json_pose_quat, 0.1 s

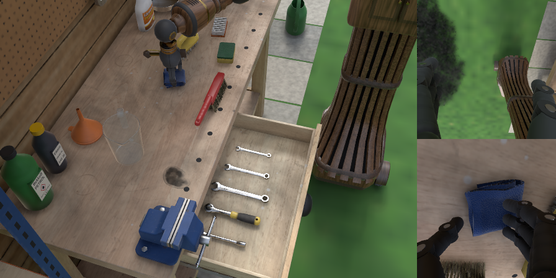R 410 -741 210, -15 -4 -99, -93 -34 15, 56, tips 0 -43 145, 23 31 147, 0 31 147, -23 31 147. L 435 370 454, 0 0 -100, 0 -100 0, 126, tips 0 76 145, 23 -74 147, 0 -74 147, -23 -74 147. Camera 1517 -175 1350, -58 -23 -78, -32 95 -5
{"right": {"position": [0.410, -0.741, 0.210], "rotation": [0.060, 0.817, -0.572, -0.047], "gripper": 0.056, "thumb": [0.000, -0.043, 0.145], "index": [0.023, 0.031, 0.147], "middle": [0.000, 0.031, 0.147], "ring": [-0.023, 0.031, 0.147]}, "left": {"position": [0.435, 0.370, 0.454], "rotation": [0.000, -1.000, 0.000, 0.000], "gripper": 0.126, "thumb": [0.000, 0.076, 0.145], "index": [0.023, -0.074, 0.147], "middle": [0.000, -0.074, 0.147], "ring": [-0.023, -0.074, 0.147]}}

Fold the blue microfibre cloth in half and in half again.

{"right": {"position": [0.415, -0.736, 0.212], "rotation": [0.072, 0.821, -0.564, -0.053], "gripper": 0.042, "thumb": [0.000, -0.031, 0.145], "index": [0.023, 0.026, 0.147], "middle": [0.000, 0.026, 0.147], "ring": [-0.023, 0.027, 0.147]}, "left": {"position": [0.436, 0.370, 0.454]}}
